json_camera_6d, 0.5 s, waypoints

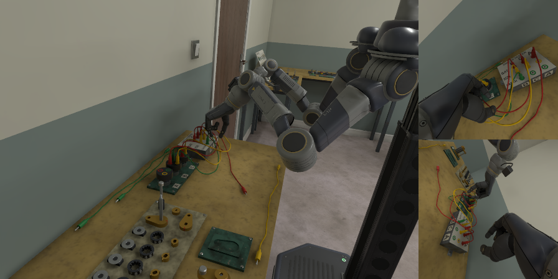R 100 -172 1217, -65 69 32, -42 2 -91, 8, tips 15 30 125, 15 63 126, 7 43 74, -10 40 66, -21 39 60. L 26 -20 1024, -3 90 43, 98 11 -18, 9, tips 15 -30 124, 15 -64 125, 6 -43 74, -10 -40 66, -21 -39 60. Base. Camera 1333, 6 -91 -40
{"right": {"position": [0.100, -0.172, 1.217], "rotation": [0.631, 0.723, -0.281, -0.423, 0.017, -0.906], "gripper": 0.008, "thumb": [0.015, 0.030, 0.125], "index": [0.015, 0.063, 0.126], "middle": [0.007, 0.043, 0.074], "ring": [-0.010, 0.040, 0.066], "little": [-0.021, 0.039, 0.060]}, "left": {"position": [0.026, -0.020, 1.024], "rotation": [0.209, -0.417, 0.885, 0.978, 0.114, -0.177], "gripper": 0.009, "thumb": [0.015, -0.030, 0.124], "index": [0.015, -0.064, 0.125], "middle": [0.006, -0.043, 0.074], "ring": [-0.010, -0.040, 0.066], "little": [-0.021, -0.039, 0.060]}, "base": [0.000, 0.000, 0.000]}

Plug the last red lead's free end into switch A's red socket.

{"right": {"position": [0.160, -0.172, 1.155], "rotation": [0.632, 0.724, -0.277, -0.425, 0.025, -0.905], "gripper": 0.008, "thumb": [0.015, 0.030, 0.125], "index": [0.015, 0.063, 0.125], "middle": [0.007, 0.043, 0.074], "ring": [-0.010, 0.040, 0.066], "little": [-0.021, 0.039, 0.059]}, "left": {"position": [0.096, 0.086, 0.872], "rotation": [-0.306, -0.403, 0.863, 0.950, -0.062, 0.307], "gripper": 0.010, "thumb": [0.015, -0.030, 0.124], "index": [0.015, -0.065, 0.125], "middle": [0.006, -0.043, 0.074], "ring": [-0.010, -0.040, 0.065], "little": [-0.022, -0.039, 0.059]}, "base": [0.000, 0.000, 0.000]}
